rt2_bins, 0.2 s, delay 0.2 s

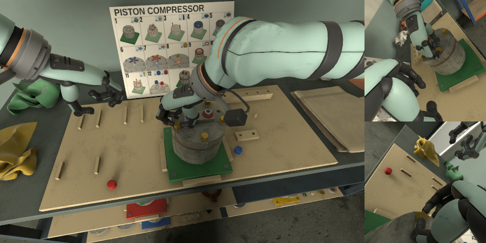R 432 6 163, 0 0 -100, 21 98 0, 3, tips 15 27 90, 16 49 91, 6 36 60. L 427 145 223, 0 0 -100, -44 90 0, 15, tips 14 -20 91, 14 -58 91, 5 -37 62. Base. Head -1 37. Camera 207 -1 459, 63 -1 -78, -2 -100 0

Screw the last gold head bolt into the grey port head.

0 127 127 128 127 128 45 254 128 128 128 128 128 128 128 128 127 127 128 128 128 128 128 208 128 128 128 128 128 128 128 128 128 128 128 128 128 128
